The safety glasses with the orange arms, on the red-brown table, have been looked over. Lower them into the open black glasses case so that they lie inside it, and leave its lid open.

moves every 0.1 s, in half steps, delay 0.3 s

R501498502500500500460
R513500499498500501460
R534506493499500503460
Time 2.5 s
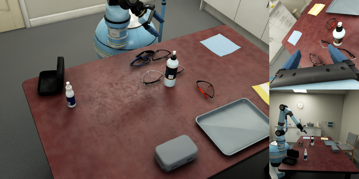C544 R543699574575566496472527408094e486583655

R557514486500502507460
R575522477497502511460
R585528471497502514460
R588530464497504514467
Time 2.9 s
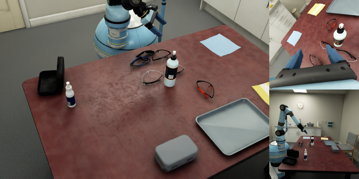C544 R548700573574567496471526408076e487583654

R587530458496504517500
R584532453494504518500
R578536447496504519500
R574538445497504518500
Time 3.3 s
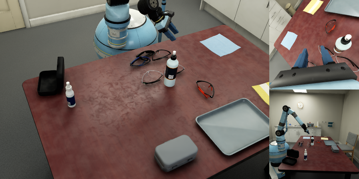C544 R566707566567574494467522408040e494586646

R572542441497504518500
R569546441497504518500
R564552439496504517500e589552461
R557558441496504517500e590558463
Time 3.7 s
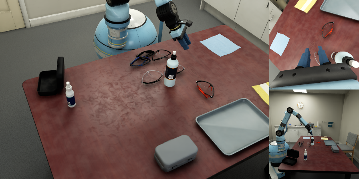C544 R582715555556582491463515408030e507592635

R552566447498504515500
R545572451497504514500
R535572462497502511500
R529566475499502506500
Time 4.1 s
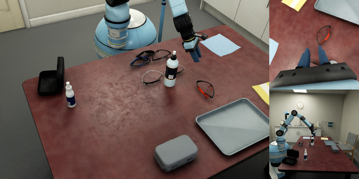C544 R595727542545589488459508409030e525604626

R517554482499502503500
R512540493
R505522497
R502508499
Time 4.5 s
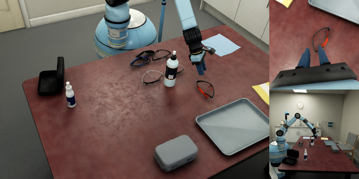C544 R603742534539591487457505410030e538616618

hold
hold
hold
hold
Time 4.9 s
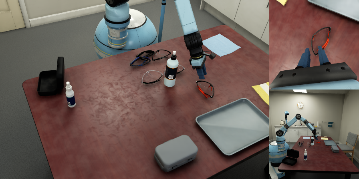C544 R604747533538591487457505410030e541620615

hold
R499494503
hold
hold
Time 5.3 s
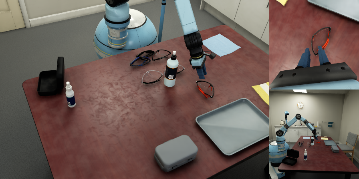C544 R604747533538591486457505410030e541620615

hold
R508518505
R515538509
R518548510
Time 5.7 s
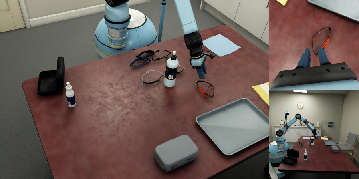C544 R604747534538591486457505410030e541620615

R514546508
R509538504
R506526501
R503512501499498498500
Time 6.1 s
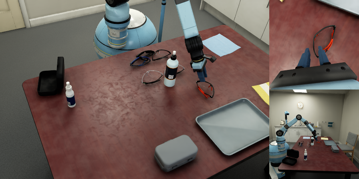C544 R607755535538591487457505410030e543623613

hold
hold
hold
hold
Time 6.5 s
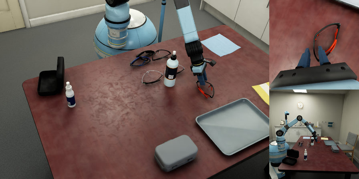C544 R607760535539591486458505410030e544627610

R501498502500500500497
hold
hold
R500496500500500500497
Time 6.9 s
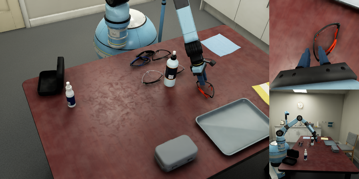C544 R607760535539591486458505410030e544627610

hold
R500496500500500500497
R501498502
R501498502500500500497
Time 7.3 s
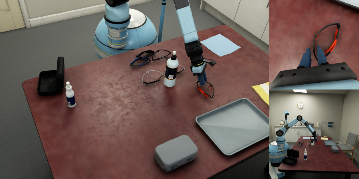C544 R607760535539591487458505410024e544627610

hold
R500498500498500501497
hold
R499496503500500500497
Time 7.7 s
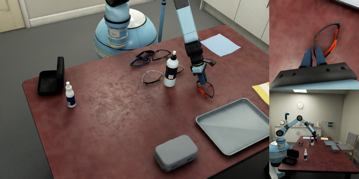C544 R608760535539591487458505410018e544627610

R498496501
R500496500500500500497
hold
R501498502500500500497
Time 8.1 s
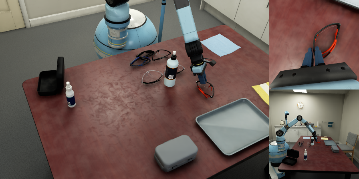C544 R607760535539591486458504410012e544627610

hold
hold
R500486500
R499466498
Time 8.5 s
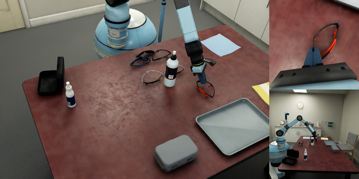C544 R608760535539591486458504410005e544627610

R492440491500500500507
R484420482
R473408472
R466402465
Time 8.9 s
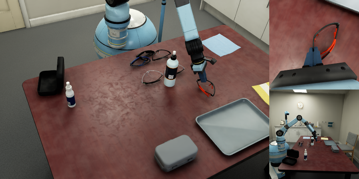C544 R607755535539591486458505410004e544626611

R456404459500502500500
R448410457
R439414458500504500500
R435418463
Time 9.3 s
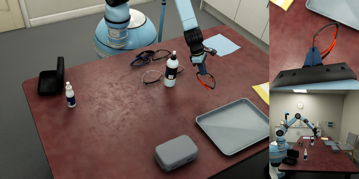C544 R601736528539591486457505410005e539618616

R425422467500504500500
R418428471
R414434478500504500500
R408438484
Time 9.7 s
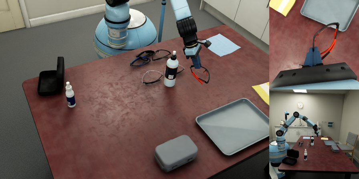C544 R588719520539591485455505411005e531611618

R404444489501504502500
R401450496501504502500
R398456500500504500500
R395458502500504500500
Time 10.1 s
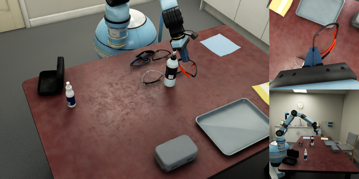C544 R568706516538591484453505412005e521605621

R394464504500504500500
R393468510498504501500
R391472511500504500500e463478523
R391474511501504502500
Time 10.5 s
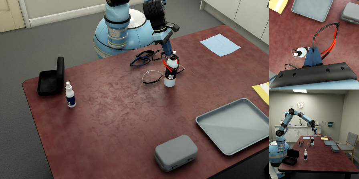C544 R547697515538591483450505413005e510598625

R391478511501506502500
R390480512500506500500
R391482514500504500500
R392486513500504500500
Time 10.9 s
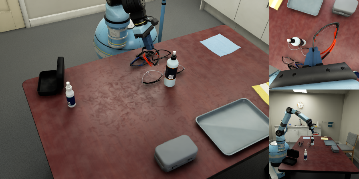C544 R523692518537591482447504415005e501594630

R391488511500506500500
R389490510
R390492512501504502500
R390494512500506500500
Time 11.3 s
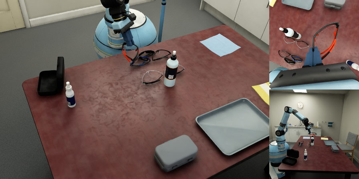C544 R500689520537591480444505417005e493591633

R390498512500506500500
R389500510500504500500
R390502509500504500500
R389506510500504500500e475510478
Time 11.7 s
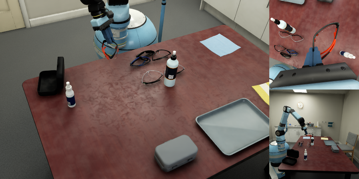C544 R476688523536591479441505419005e486590633

R390510512499504503500
R392512513499504503500
R391514514500506500500
R392520513500506500500
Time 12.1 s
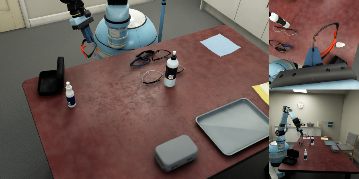C544 R452689525535591478439505421005e479592630

R394526514500504500500
R396532515500504500500
R397538517500504500500
R403546518498504501500
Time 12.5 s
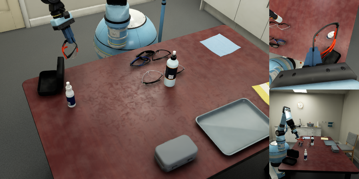C544 R429693528534591477436505423005e471595624

R409558521498504501500
R418566523500504500500
R429576525501504502500
R441586527e461538463
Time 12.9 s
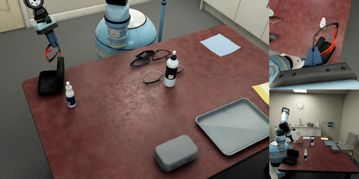C544 R408703531534591476434504425005e461600617

R458592526498504501500e463538464
R471598525500504500500
R486594523
R499586517
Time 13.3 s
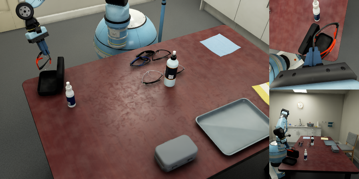C544 R394721536533591475432505427005e451608610

R507566512
R512548509
R509528506
R504510502
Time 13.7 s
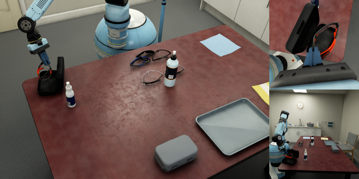C544 R391740540533591475431505428005e444615603

R501500502
hold
hold
R502512499500502500500
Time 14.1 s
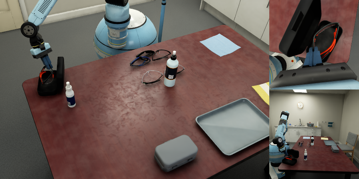C544 R393746541532591475431505428005e443618601

R503528498
R503538498
R502536499
R500532500
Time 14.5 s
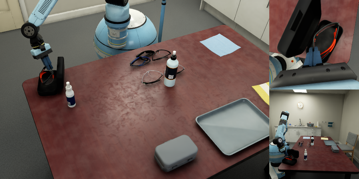C544 R393748541532591475430505428005e443618601

R500526500
R500516500
R500510500
R501504502
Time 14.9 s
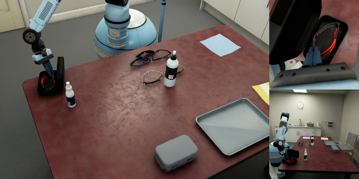C544 R393756541532591475430505428005e440623598

R501500502
hold
hold
R501498502500500500515
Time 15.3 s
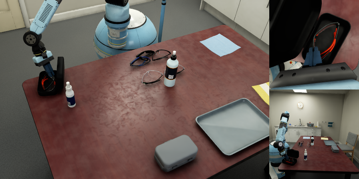C544 R393759540532591475430505428005e439624597

hold
hold
hold
hold
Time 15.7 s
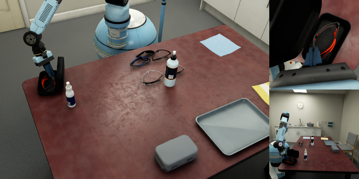C544 R393759540532591474430505429006e439624597

hold
R498488501
R495472503
R493450507e514478515
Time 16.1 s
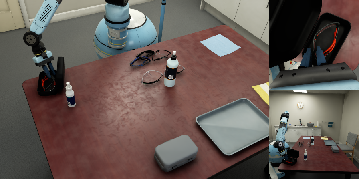C544 R393759540532591475430505429020e439624597

R489428512e518468524
R485414514e517460532
R482408516e515460535
R483412515
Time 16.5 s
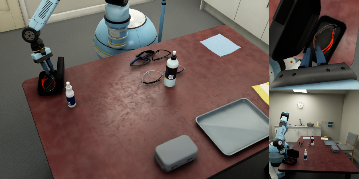C544 R392752541532591474430505429020e441622598

R482422513
R486440511
R489456509
R494470506
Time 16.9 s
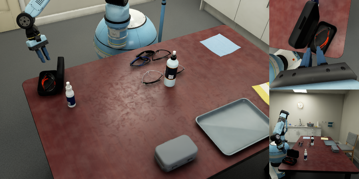C544 R389734544532591474430504429020e444613606

hold
hold
R501498502
hold
